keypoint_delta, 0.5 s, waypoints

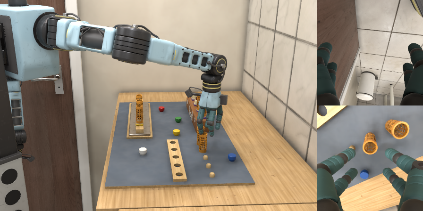R 172 461 1061, 0 100 0, 46 0 89, 44, tips 19 -30 131, 19 30 131, -19 30 131, -19 -30 131. L -712 877 1454, -29 95 11, 7 14 -99, 112, tips 19 66 131, 19 -66 131, -19 -66 131, -19 66 131. Base. Camera 1463, 0 34 94, 100 0 0

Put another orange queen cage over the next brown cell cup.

R499524501517501531484500467t500513499i500487499m500487499r500513499 L499500500503500500501500500 B500500500
